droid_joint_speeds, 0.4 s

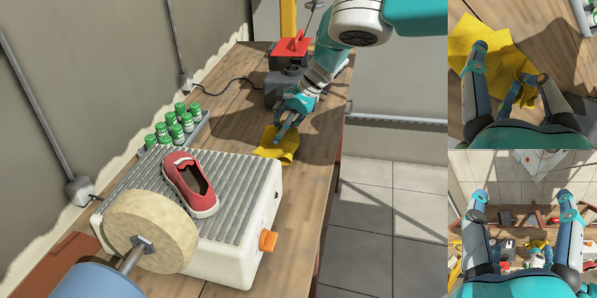R joints 95 15 -59 92 94 -104 6, 351 50 1158, 0 0 -100, 0 100 0, 126, tips 0 -73 123, 72 0 123, 0 72 123, -72 0 123. L joints 75 47 -108 70 -121 57 113, 589 424 868, 34 45 -82, 49 66 57, 0, tips 0 4 122, 72 0 123, 0 -8 123, -73 0 123. Torso joints 536. Camera -120 839 1394, 77 -27 -58, -41 -90 -12

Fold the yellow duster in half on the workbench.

[0.00, 0.00, 0.00, 0.00, 0.00, 0.00, 0.00, 0.00, 0.000, 0.000, 0.000, 0.000, 0.000, 0.000, 0.000, 0.000, 0.000, 0.000, 0.000, 0.000, 0.21, 0.10, 0.00, 0.49, -0.10, 0.30, 0.50, 1.00, 0.000, 0.000, 0.000, 0.000, 0.000, 0.000, 0.000, 0.000, 0.000, 0.000, 0.000, 0.000, 0.003]
